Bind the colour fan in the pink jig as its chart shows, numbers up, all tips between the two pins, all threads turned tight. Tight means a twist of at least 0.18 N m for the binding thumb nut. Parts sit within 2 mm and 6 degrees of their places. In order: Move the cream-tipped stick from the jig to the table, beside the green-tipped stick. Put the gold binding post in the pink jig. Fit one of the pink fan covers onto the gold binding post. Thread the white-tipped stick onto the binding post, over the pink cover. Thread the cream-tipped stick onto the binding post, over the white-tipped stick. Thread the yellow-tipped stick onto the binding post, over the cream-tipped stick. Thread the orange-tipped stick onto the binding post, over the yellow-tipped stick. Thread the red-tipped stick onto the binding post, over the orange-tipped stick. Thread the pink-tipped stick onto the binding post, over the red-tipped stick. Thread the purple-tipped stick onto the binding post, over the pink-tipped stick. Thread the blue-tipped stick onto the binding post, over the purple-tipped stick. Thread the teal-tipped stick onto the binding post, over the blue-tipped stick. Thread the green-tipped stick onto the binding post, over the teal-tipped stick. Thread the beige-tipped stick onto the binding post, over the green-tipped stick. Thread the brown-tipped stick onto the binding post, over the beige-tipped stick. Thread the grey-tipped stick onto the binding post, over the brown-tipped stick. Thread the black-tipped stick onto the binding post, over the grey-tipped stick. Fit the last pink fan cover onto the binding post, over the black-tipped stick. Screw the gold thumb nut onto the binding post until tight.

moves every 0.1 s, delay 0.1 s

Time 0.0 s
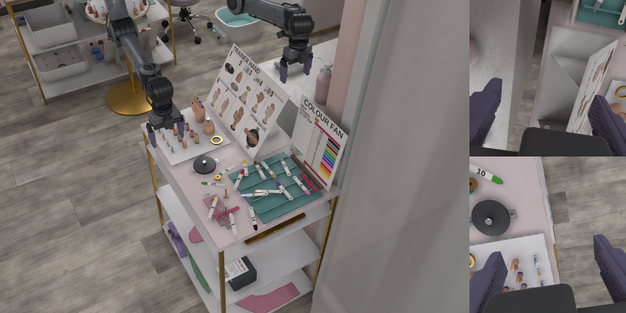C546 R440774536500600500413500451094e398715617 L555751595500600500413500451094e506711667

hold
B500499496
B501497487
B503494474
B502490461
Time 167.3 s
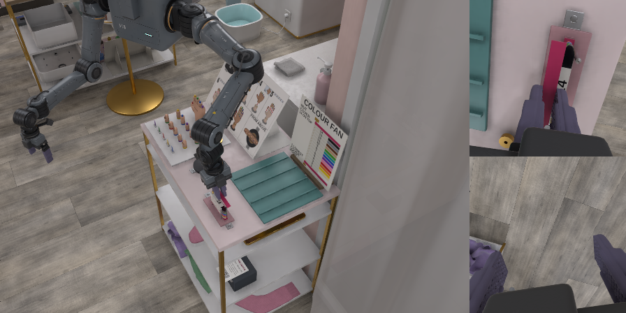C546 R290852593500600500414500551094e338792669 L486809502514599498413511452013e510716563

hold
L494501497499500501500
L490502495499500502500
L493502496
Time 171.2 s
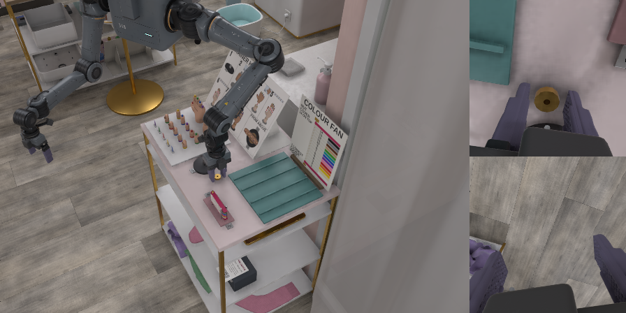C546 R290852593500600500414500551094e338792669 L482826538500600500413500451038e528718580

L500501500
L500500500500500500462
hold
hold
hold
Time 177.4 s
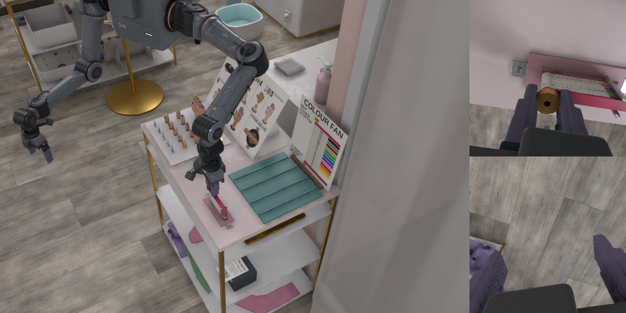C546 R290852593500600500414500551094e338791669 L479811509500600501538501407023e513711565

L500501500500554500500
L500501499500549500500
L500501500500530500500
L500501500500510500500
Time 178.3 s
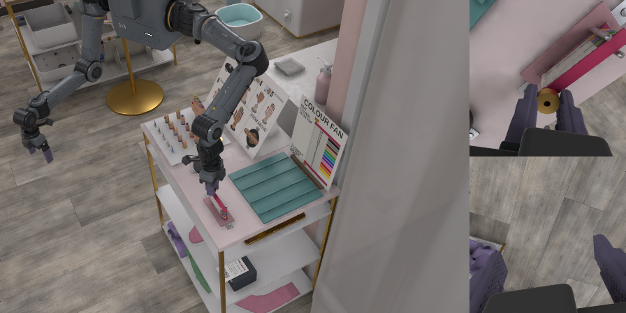C546 R290852593500600500414500551094e338791669 L479811509500600500460500408023e513710565

hold
hold
hold
L500499500500496500500
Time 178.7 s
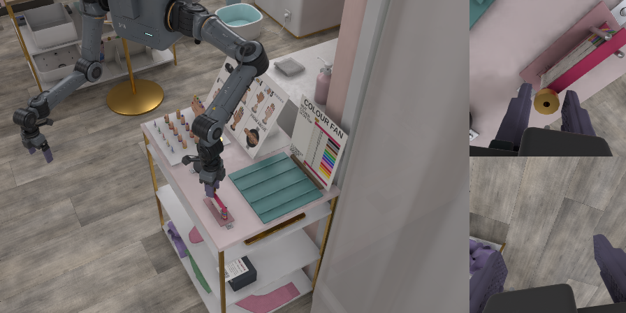C546 R290852593500600500414500551094e338791669 L479812508500600500460500408034e513711565

L500499500500476500500
L501500500500455500500
L500501500500447500500
L500500500500446500500
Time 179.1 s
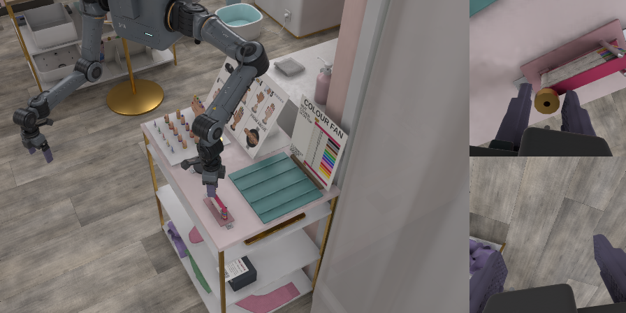C546 R290851593500600500414500551094e338791669 L479811509500600500496500400034e513711565

L500500500500445500500
L500500500500445500500e501501501
L500500500500446500500
L499499499500446500500
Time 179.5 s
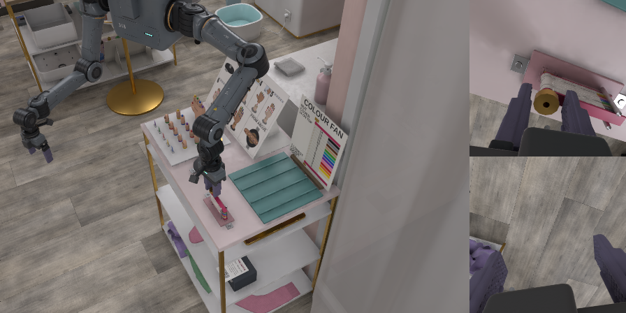C546 R290852593500600500414500551094e338792669 L479812509500600500572500430034e514713566

L500500500500445500500
L500500500500445500500
L500500500500446500500e501500499
L500500500500446500500
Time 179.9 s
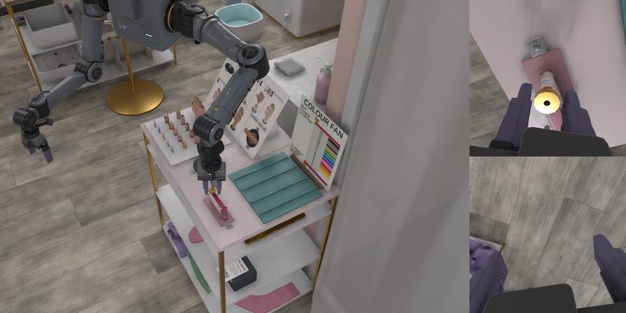C546 R290852593500600500414500551094e338792669 L479811508500600500600500507034e514714566

L499500500500445500500
L501501501500445499500
L501500500500446499500
L500500500500446500500e500500499
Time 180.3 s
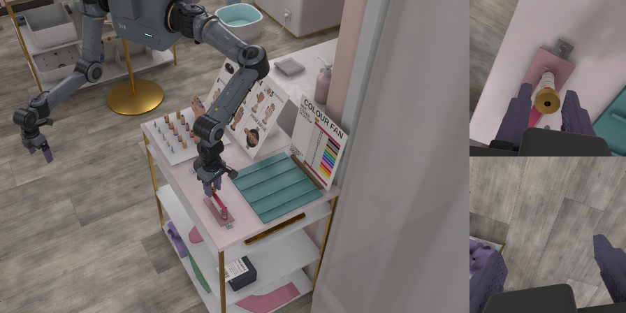C546 R290851593500600500414500551094e338792669 L479811509500600500561500580034e514715566

L500500500500445500500
L499500500500445500500
L500500500500445500500
L500500500500446500500
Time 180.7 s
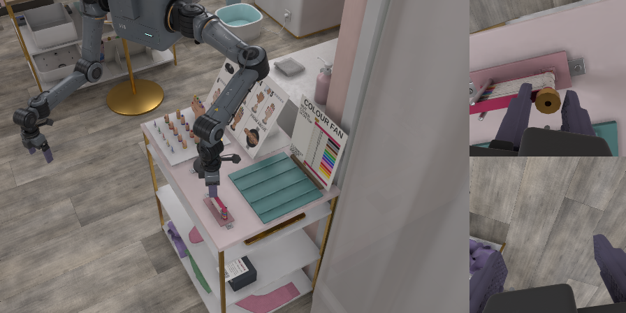C546 R290852593500600500414500551094e338792669 L479811508500600500481500598034e514716566

L500500500500446500500
L500500500500445500500e500499499
L500500500500445500500
L500500500500446500500
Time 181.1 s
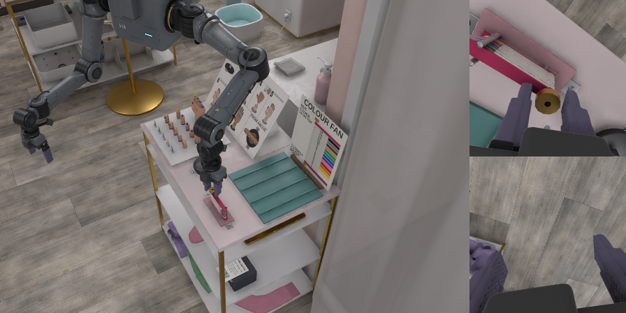C546 R290852593500600500414500551094e338792669 L479812509500600500414500551034e515717566

L501500500500446500500
L500500500500449500466
L500500500500468500500
hold
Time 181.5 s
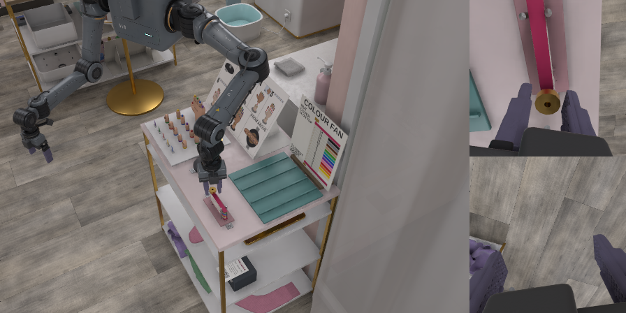C546 R290852593500600500414500551094e338792669 L479811508500600500404500472034e515718567

L500500500500499500500
hold
hold
L500500500500504500500
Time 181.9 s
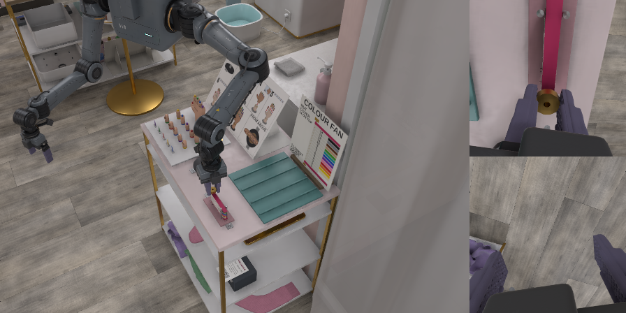C546 R290852593500600500414500551094e338792669 L479811508500600500407500463023e515718567

L500500500500523500500
L500500500500544500500
L500500500500553500500e499495498
L500500500500554500500
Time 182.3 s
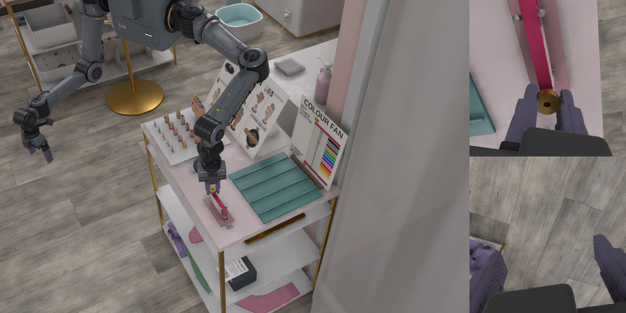C546 R290852593500600500414500551094e338792669 L479811508500600500400500498023e515718567

L500500500500555500500
L500500500500555500500
L500500500500554500500
L500500500500555500500
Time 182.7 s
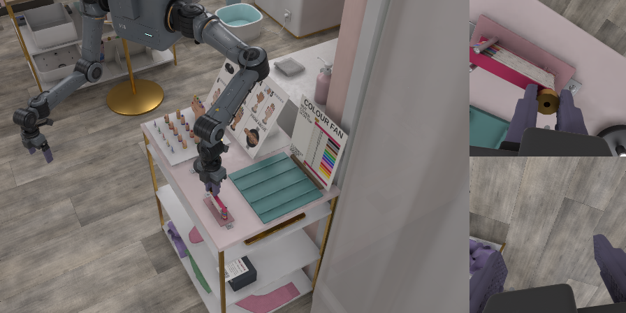C546 R290852593500600500414500551094e338792669 L479811508500600500432500573023e515716566

L500500500500555500500e499496498
L501500500500555500500
L501500500500555500500
L501500500500554499500
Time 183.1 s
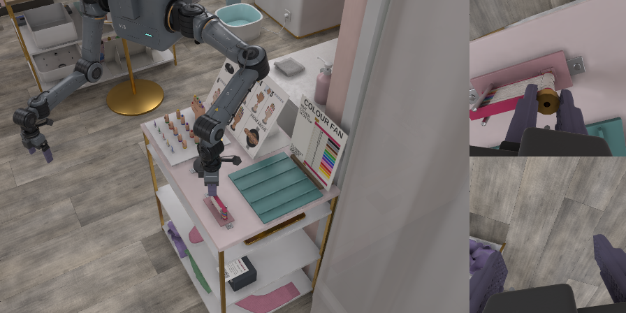C546 R290852593500600500414500551094e338792669 L478811508499600500510500600023e514715566

L501500500499554499500
L501500500499555500500e501495500
L501500500500555500500
L501500499500554499500
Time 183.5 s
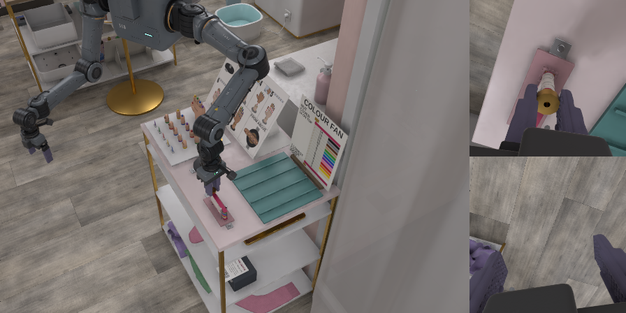C546 R290851593500600500414500551094e338792669 L478812509499600500581500559023e514714566

L501500499500555499500
L501500499499555500500
L501500500499554500500
Re500501500 L500500499499555500500e499495499
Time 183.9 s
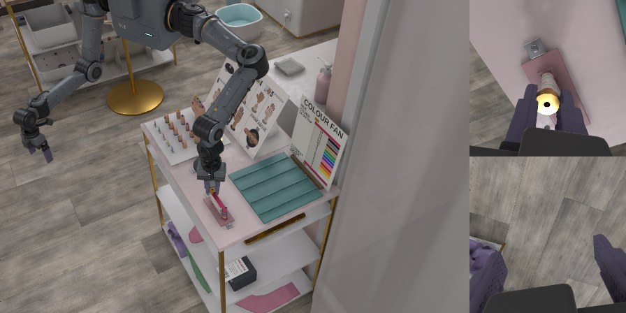C546 R290852593500600500414500551094e338792669 L479812509500600501598501479023e514714566

L500500499500555500500
L500500499500555500500
L500500499499554500500
L500500499499554500500
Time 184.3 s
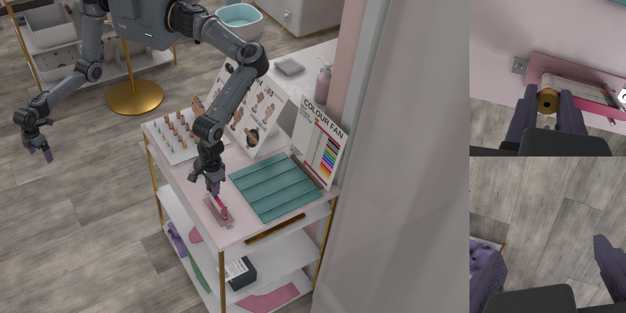C546 R290852593500600500414500551094e338792669 L479812509500600501549501413023e513712565

L500500499500555500500
L500500499500551500500e498495499
L500500500499531500500
L500500500499510500500
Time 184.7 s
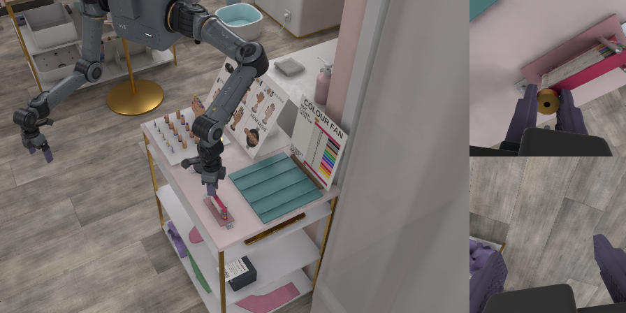C546 R290852593500600500414500551094e338792669 L479812509500600501469501405023e513711565

L500500500500502500500
hold
hold
L500500500500500500511
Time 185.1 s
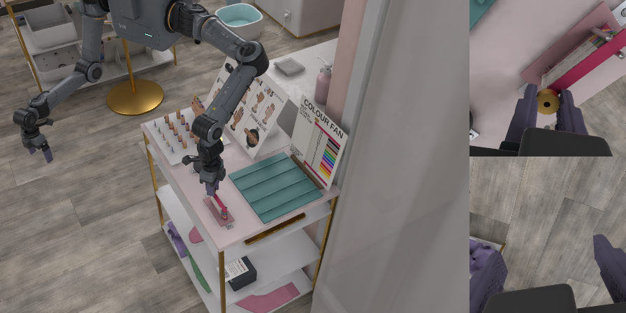C546 R290852593500600500414500551094e338792669 L479812509500600500460500408023e513711565

hold
hold
hold
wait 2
L500500500500496500500
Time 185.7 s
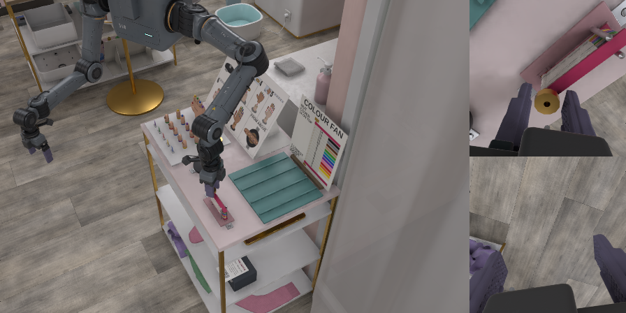C546 R290852593500600500414500551094e338792669 L479812509500600500460500408034e513711565

L500500500500476500500
L500500500500455500500
L500500500500447500500
L500500500500446500500
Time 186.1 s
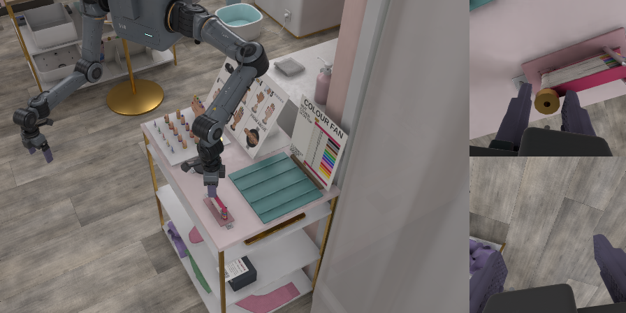C546 R290852593500600500414500551094e338792669 L479812509500600500506500400034e513712565

L500500500499446500500e502500501
L500500499499446500500
L500500499500445500500
L500500500500445500500
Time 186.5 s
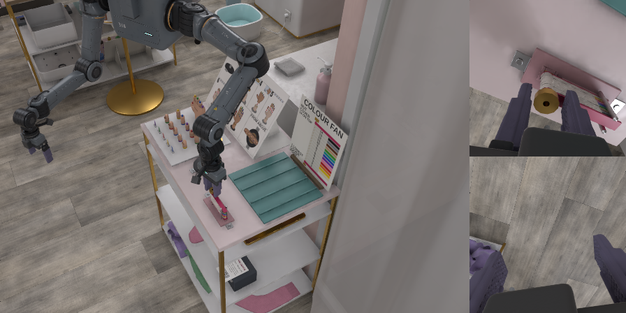C546 R290852593500600500414500551094e338791669 L479812508500600500578500438034e514712566

L499500501500446500500
L499500500500446500500
L500500499500445500500
L501500500500445500500e501499499
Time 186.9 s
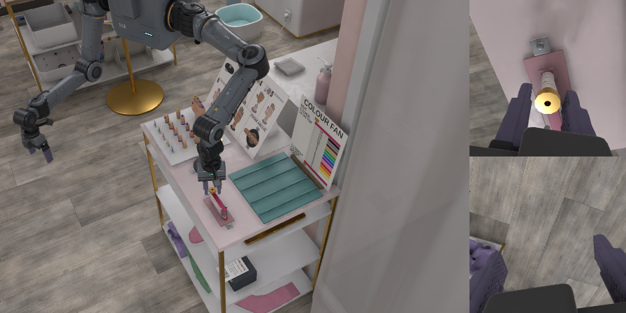C546 R290852593500600500414500551094e338791669 L478812508500600500598500518034e514714566

L501500501500446500500
L499499500500446500500
L500500500500445500500
L500500500500445500500
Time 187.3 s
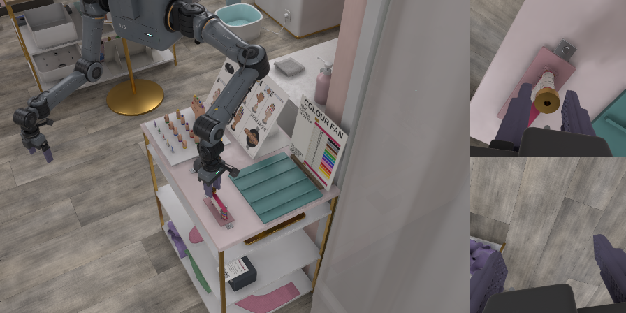C546 R290852593500600500414500551094e338792669 L479812508500600500552500585034e514715566

L500500500500445500500
L500500500500445500500
L500500500500446500500e500500499
L500501500500446500500
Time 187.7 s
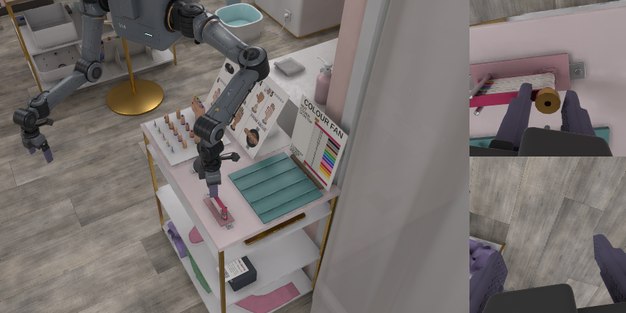C546 R290852593500600500414500551094e338792669 L479812509500600500470500595034e515716566

L499500500500445500500
L500500500501445500500
L501500500500446500500
L500500500500446500500
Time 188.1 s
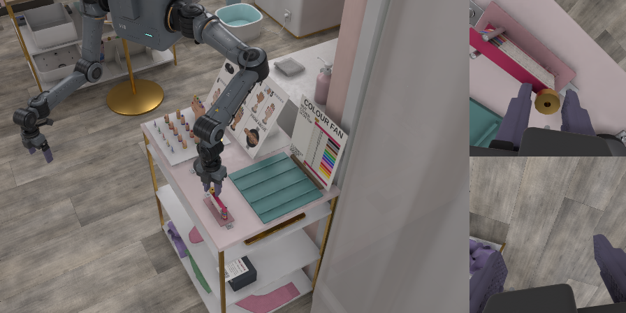C546 R290851593500600500414500551094e338792669 L479812508500600500409500541034e514717566

L500500500500446500500e500499500
L500500500500449500466
L500500500500469500500
L501501501500489500500
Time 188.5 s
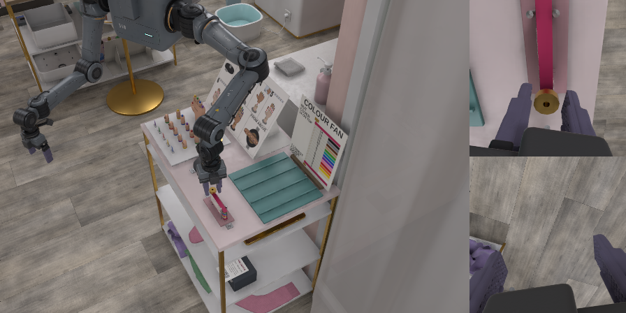C546 R290851593500600500414500551094e338792669 L479812508500600500406500466034e515717566

hold
hold
hold
L499499500500504500500
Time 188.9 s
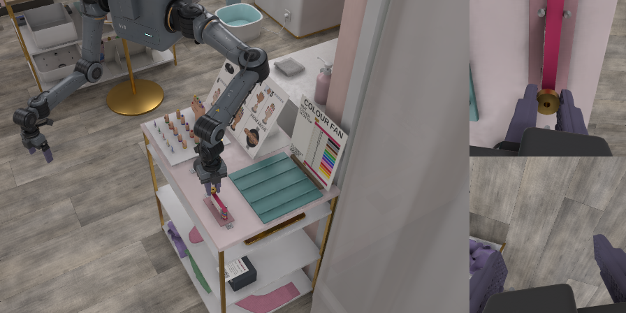C546 R290852593500600500414500551094e338792669 L479812509500600500407500462023e515718567

L499500500500524500500
L500500500500545500500
L500500500500553500500
L500500500500554500500
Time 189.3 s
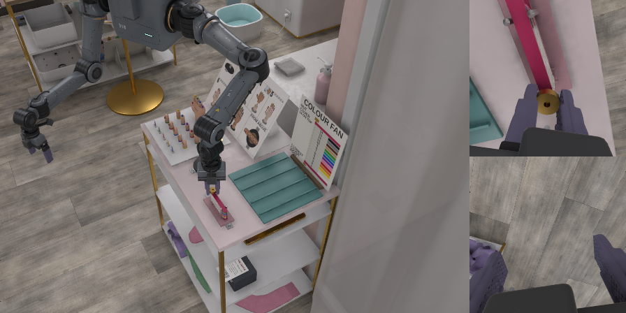C546 R290852593500600500414500551094e338792669 L479812509500600500400500508023e515718567

L500500500501555500500e498495498
L500500500501555500500
L500500500500554500500
L500500500500554500500
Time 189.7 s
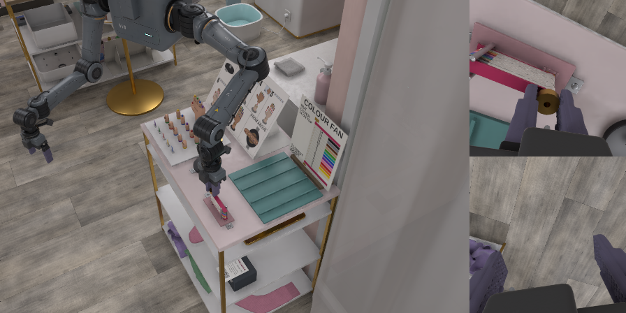C546 R290851593500600500414500551094e338792669 L479812508500600500440500580023e514716566

L500500500500555500500
L500500500500555500500
L500500500500555500500e499494498
L500500500500555500500
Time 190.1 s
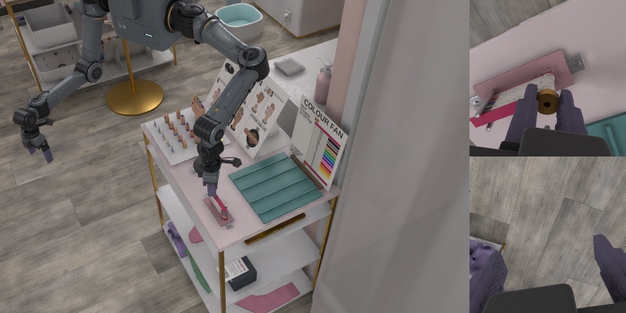C546 R290852593500600500414500551094e338792669 L479812508500600500520500598023e514716566

L501500500500555500500
L501500500500554500500
L501500500500554499500
L501500500499555499500
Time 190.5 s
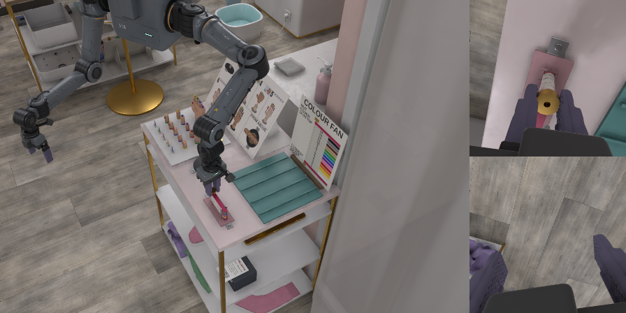C546 R290852593500600500414500551094e338792669 L478812508499600501587500550023e514714566

L501500500499555500500
L501500500500554500500e499495500
L501500499500554499500
L501500499500555499500
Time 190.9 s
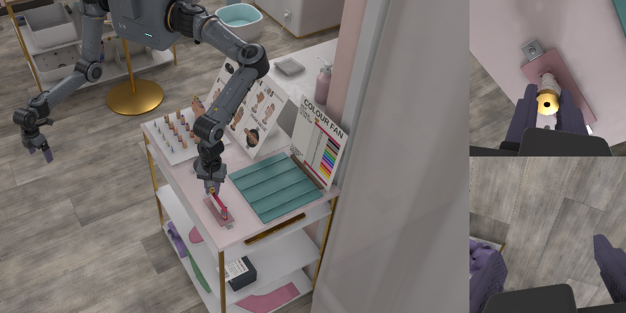C546 R290851593500600500414500551094e338792669 L478812509499600500595501469023e514713566

L501499499499555500500
L501499499499555500500
L500500499499555500500
L500500499500554499500e497495498
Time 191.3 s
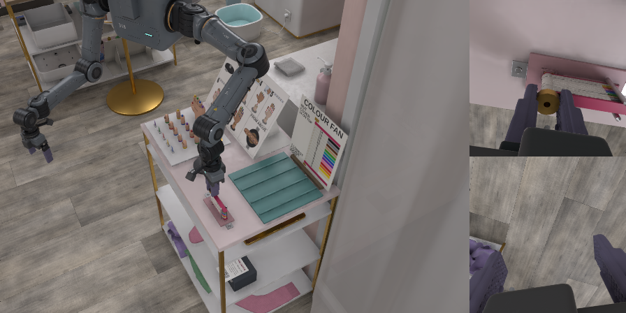C546 R290852593500600500414500551094e338792669 L479812509500600500539500408023e514713566

L500500499500554500500
L500500499500551500500
L500499499499531500500
L500499499499510500500
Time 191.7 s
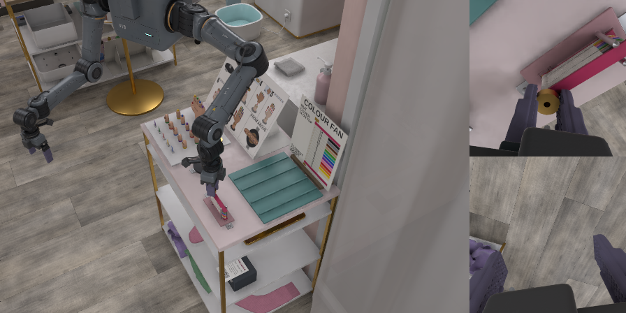C546 R290852593500600500414500551094e338792669 L479812509500600501464501407023e513711565

hold
hold
L500500499500500500511
hold
hold
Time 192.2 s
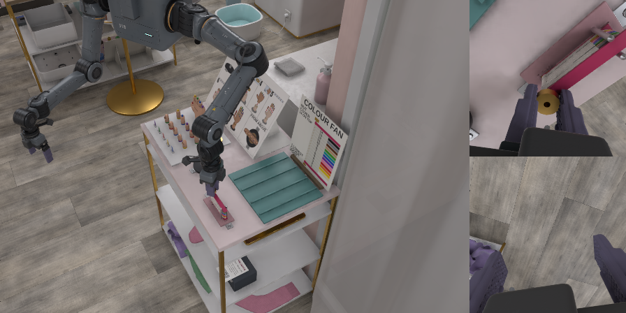C546 R290852593500600500414500551094e338792669 L479812509500600501461501408023e513711565

hold
hold
hold
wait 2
L500500500499496500500
